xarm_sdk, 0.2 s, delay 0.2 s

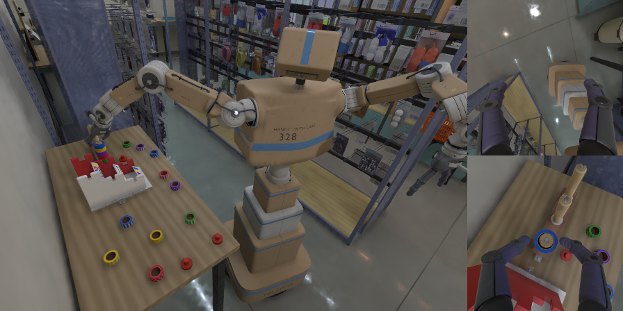R -292 -808 150, -44 -38 -82, -66 75 0, 50, tips 0 -34 146, 0 32 147. L 453 279 234, 0 0 -100, 0 -100 0, 126, tips 0 75 146, 0 -74 147. Base. Camera 758 -560 772, -74 30 -60, 34 94 5
right.set_servo_cartesian([-292.2, -807.7, 149.6, 179.8, -35.1, -138.9])
right.set_gripper_position(334)
right.move_thumb(0.0, -34.1, 145.8)
right.move_index(0.0, 32.2, 146.7)
left.set_servo_cartesian([453.0, 279.2, 234.1, -179.9, 0.1, 0.0])
left.set_gripper_position(850)
left.move_thumb(0.0, 74.5, 146.0)
left.move_index(0.0, -74.0, 146.6)
base.move(0.0, 0.0, 0.0)

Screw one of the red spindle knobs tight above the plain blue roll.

right.set_servo_cartesian([-215.4, -804.2, 197.8, 179.6, -31.1, -134.1])
right.set_gripper_position(375)
right.move_thumb(0.0, -36.4, 145.8)
right.move_index(0.0, 36.1, 146.7)
left.set_servo_cartesian([453.3, 279.8, 233.8, -180.0, 0.0, 0.0])
base.move(0.2, 0.1, 0.0)
